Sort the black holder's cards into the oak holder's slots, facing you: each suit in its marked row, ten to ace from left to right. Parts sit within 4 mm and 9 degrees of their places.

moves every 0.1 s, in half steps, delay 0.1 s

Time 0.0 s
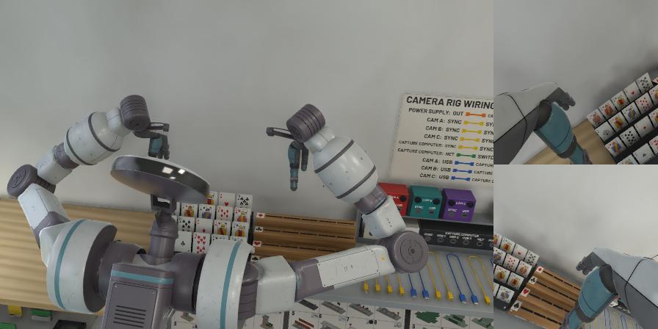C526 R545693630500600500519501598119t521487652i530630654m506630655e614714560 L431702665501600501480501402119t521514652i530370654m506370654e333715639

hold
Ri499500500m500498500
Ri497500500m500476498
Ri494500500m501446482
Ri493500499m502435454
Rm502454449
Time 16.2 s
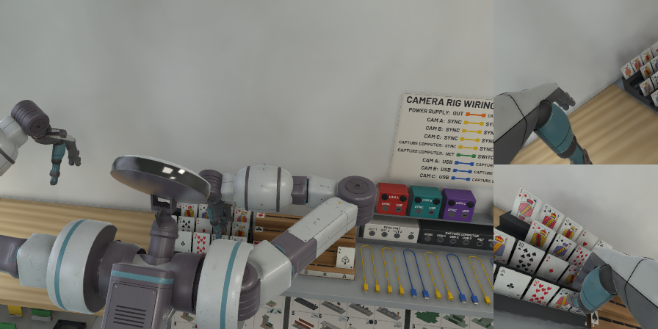C526 R486757643506600493534505594003t521541654i524575655m509554593e587696599 L359702646500600501480501402119t521514652i530370654m506370654e279709557

hold
R499504498
hold
hold
R499504498t500504499i500499500
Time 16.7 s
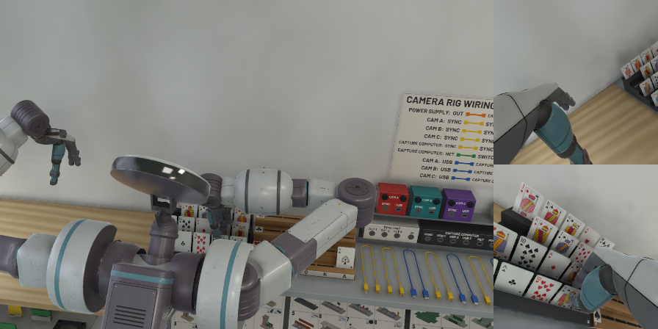C526 R485759642505600493534505594003t521541654i524575655m509554593e587698599 L359702646500600501480501402119t521514652i530370654m506370654e279709557

R501506496t500507499i500496500
R501508496t500506500
Rt500504500i500496500
R499502498t500504500i500496500
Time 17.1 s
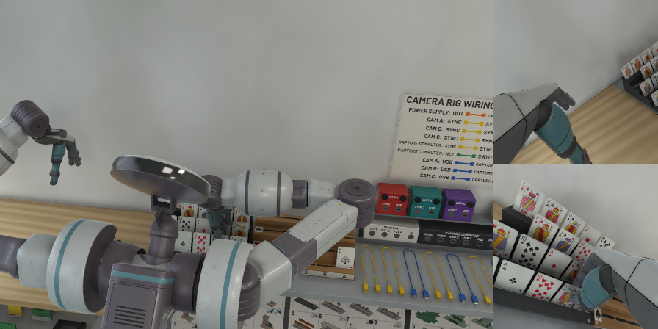C526 R486760641505600493534505594000t521547653i524572655m509554593e588698599 L359702646500600501480501402119t521514652i530370654m506370654e279709557

Rt500504500i500496500e500494500
Ri500495500 Le500500500
Rt500500499i500498500
R499486504t501502499i501497499m500500498
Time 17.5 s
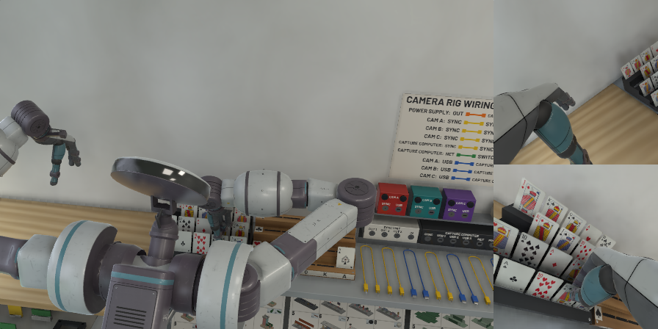C526 R485760641505600493534505594000t521550654i524568656m509554593e588697599 L359702646501600501480501402119t521514652i530370654m506370654e280710558

R500480506m500500496
R501454516t501505499i501497499
R503436522i500497499m500500496
R504420524t500504499
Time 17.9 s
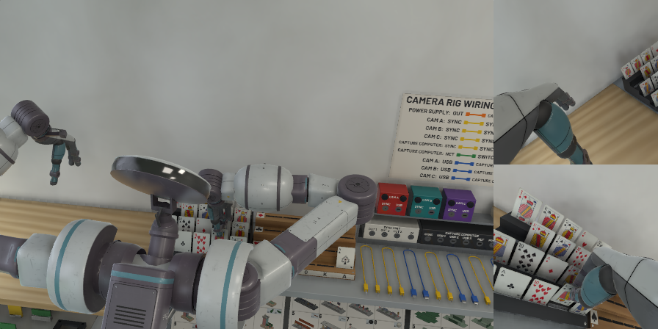C526 R486753643505600493534505594000t522551653i525568655m509554589e587694599 L359702646500600501480501402119t521514652i530370654m506370654e279709557

R506414525m500500498
R518422523
R537436517498500501500
R566452509
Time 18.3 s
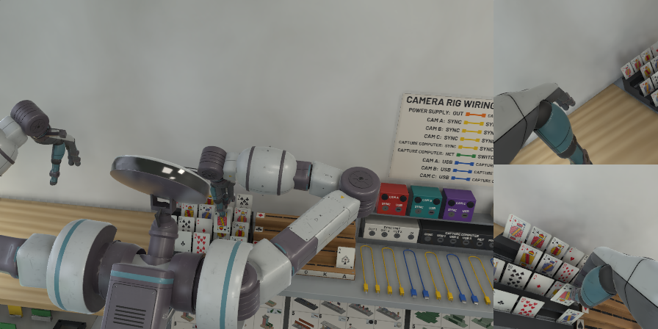C526 R488737649505600492534505594000t521551653i525568655m509554587e587687596 L359702646501600501480501402119t521514652i530370654m506370654e279709557

R591464501496500501500e559500425
R608478495496500501500e566512413
R613488491494500502500e567522406
R614500489494500502500e561530406
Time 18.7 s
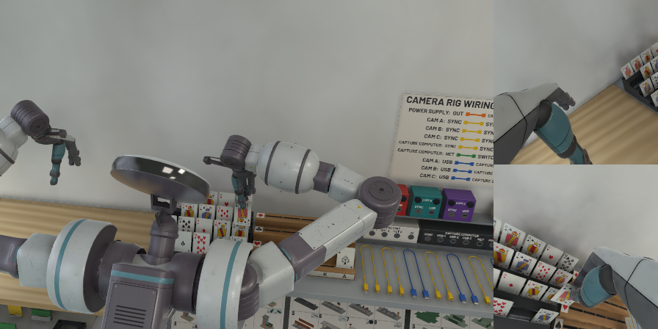C526 R508730649505599490534508594000t521551653i525568655m509554587e599687582 L359702646501600501480501402119t521514652i530370654m506370654e279709557

R614506487494500502500e556530403
R613512485496500501500
R613518483496500499500
R612522481494500500500
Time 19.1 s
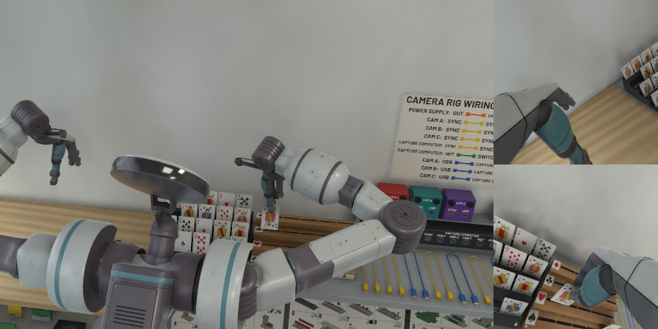C526 R531732646503599486534512593000t521551653i525568655m509554587e611694562 L359702646501600501480501402119t521514652i530370654m506370654e279709557

R610524482
R609528480496500501500e526528407
R608532476496500501500
R604536476
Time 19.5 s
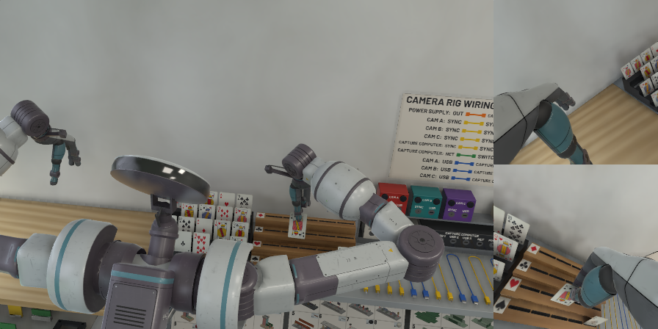C526 R555737642502598482533516593000t521551653i525568655m509554587e618702542 L359702646501600501480501402119t521514652i530370654m506370654e279709557

R595542476497502499500
R581546477
R563546479498500501500
R540546480
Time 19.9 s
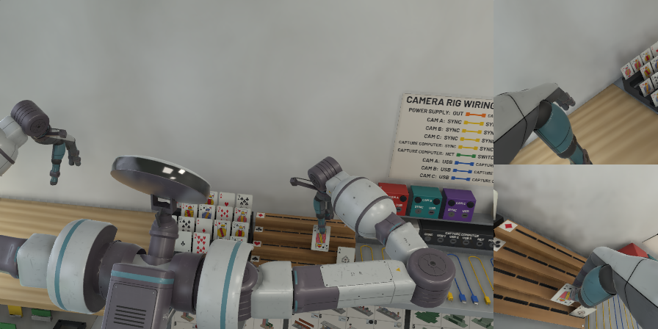C526 R573746637502598481534517592000t521551653i525568655m509554587e621708526 L359702646501600501480501402119t521514652i530370654m506370654e279709557

R518542484
R505532490
R501520496
hold
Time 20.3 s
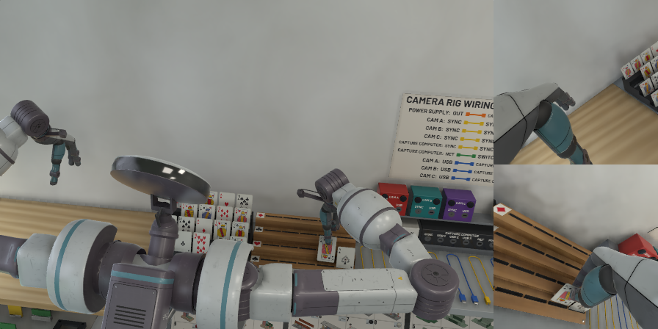C526 R577754634502598480534518592000t521551653i525568655m509554587e621711518 L359702646501600501480501402119t521514652i530370654m506370654e279709557

hold
R499500498
hold
R500500500
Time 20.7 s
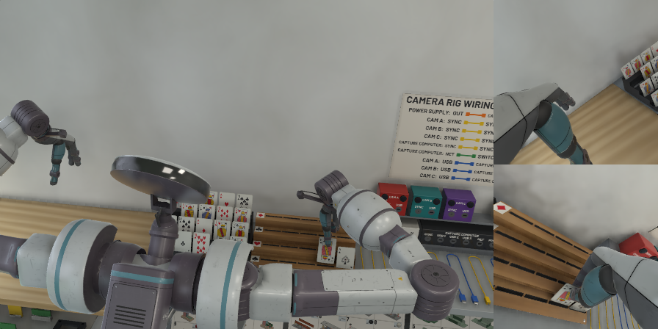C526 R577754633502598480534518593000t521551653i525568655m509554587e621712518 L359702646500600501480501402119t521514652i530370654m506370654e279709557

hold
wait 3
R500502500502496499500
R502506499501494497500
R501510496
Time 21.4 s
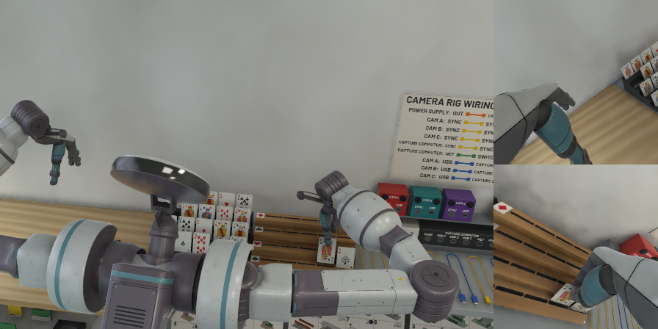C526 R577755634503598481532517593000t521551653i525568655m509554587e621712517 L359702646500600501480501402119t521514652i530370654m506370654e279709557

R499514496
R498518494
R500520494
R500520494
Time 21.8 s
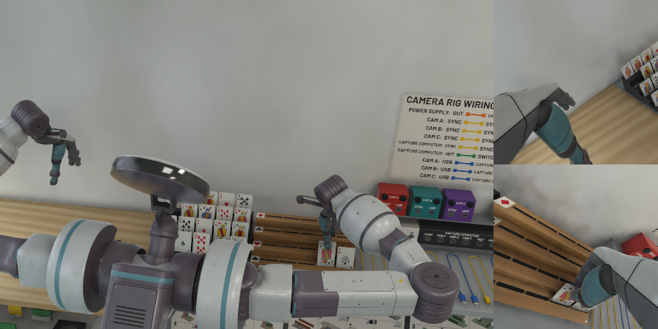C526 R577758633504598481531517593000t521551653i525568655m509554587e621712516 L359702646501600501480501402119t521514652i530370654m506370654e279709557

R500518494
R501512496t502503499m500500499
hold
R500500500
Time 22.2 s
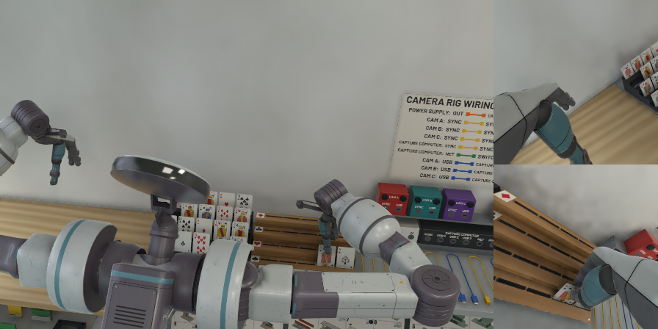C526 R577761631503598481531517593000t522551653i525568655m509554586e621713515 L359702646501600501480501402119t521514652i530370654m506370654e279709557

hold
Rt501502499
R500502500t500501500i500499500
Rt500499500i500501500
hold
Rt500499500i500501500
Rt500499500i500501500
Rt500497500i499503500
R500498500t500493500i499506500m500500502
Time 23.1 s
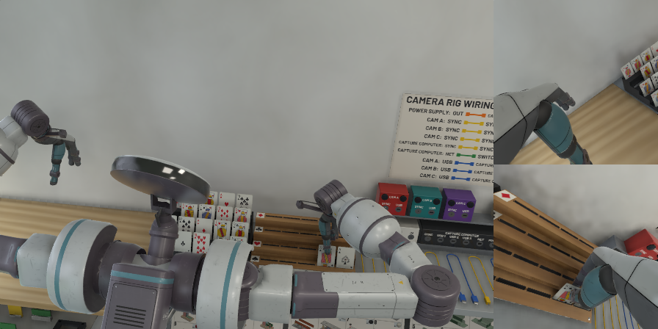C526 R577761631503598481531517593000t521549653i524569655m509554586e621713515 L359702646500600501480501402119t521514652i530370654m506370654e279709557

R501494502m500500504
R499486504m500500503
R499476509t500498500m500500503
R487462517m500500503
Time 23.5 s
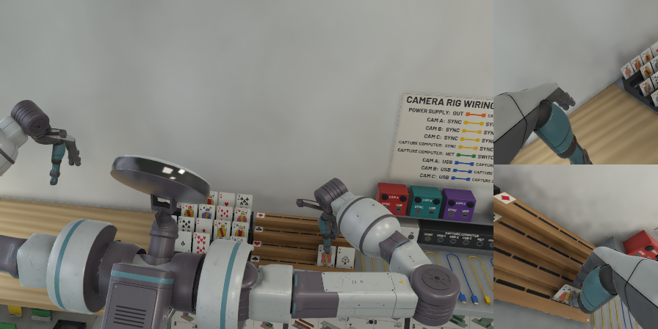C526 R577759632503598481531517593002t521542653i524575655m509554589e621713515 L359702646500600501480501402119t521514652i530370654m506370654e279709557

R471454527e498480545 Le500502500
R448450539m500500502e498472568
R430446549502500499500e493472587
R416450551e487472599
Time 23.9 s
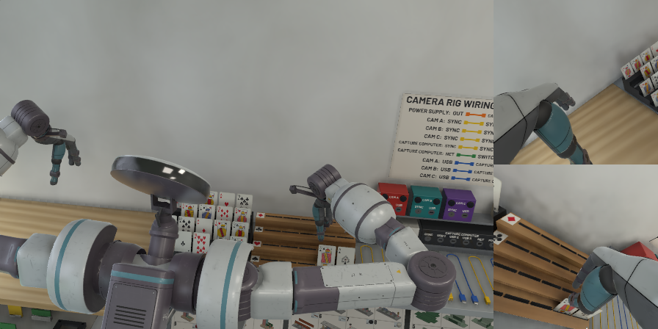C526 R569749638503598482531517594002t521542653i524575655m509554592e621709524 L359702646500600501480501402119t521514652i530370654m506370654e279709557

R410454553502500499500e483468601
R408458552504500499500e476464603
R405460551504502499500e471464603
R403462550504502499500e467468602
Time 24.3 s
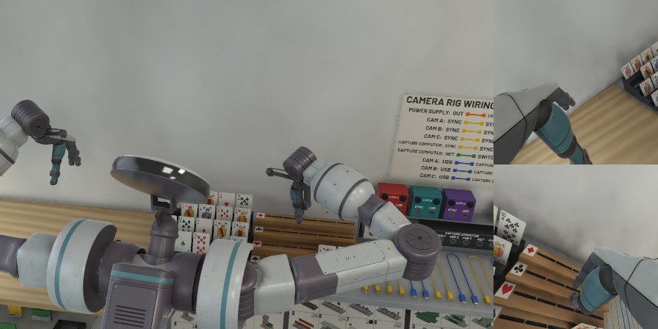C526 R551740649504599484532514594002t521542653i524575655m509554593e618703545 L359702646500600501480501402119t521514652i530370654m506370654e279709557

R403466550504500499500e462468599
R401470550506500500500e453466598
R401470550506502500500e450466595
R400474548506502498500e445470594
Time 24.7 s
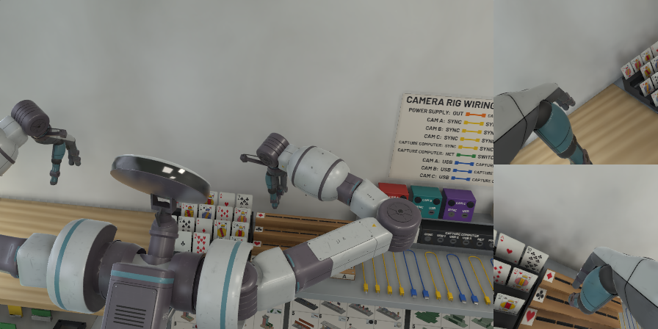C526 R530733660504599487533511594002t521542653i524575655m509554593e609695566 L359702646500600501480501402119t521514652i530370654m506370654e279709557

R400474548506500498500e438470593
R398478549506500498500e433470590
R398482549506500500500e431474584
R396486548e426476582
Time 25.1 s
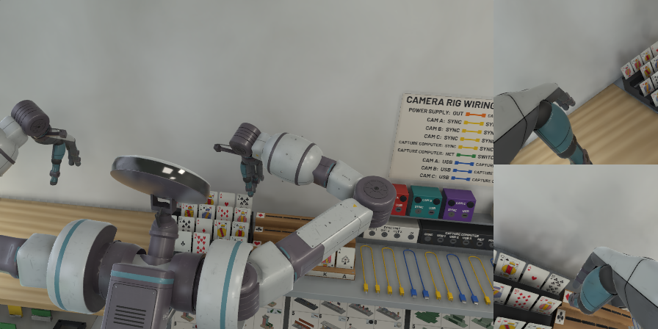C526 R509728670505599490533508594002t521542653i524575655m509554593e596689586 L359702646500600501480501402119t521514652i530370654m506370654e279709558

R397492545504502501500e421480579
R398500541e419482574
R401508538504500499500 L500500500
R414522527
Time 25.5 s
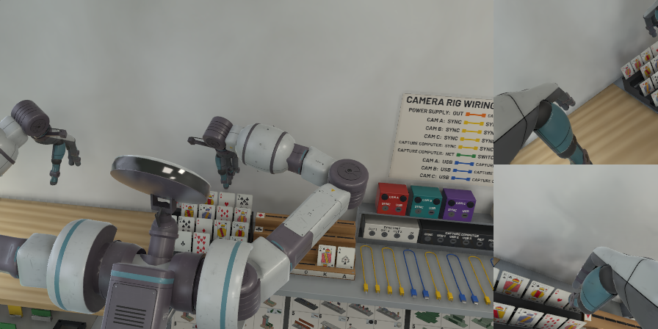C526 R487727679505600492534506594002t521542653i524575655m509554593e580684603 L359702646500600501480501402119t521514652i530370654m506370654e279709558

R432532517
R460540505
R477540495
R493532492
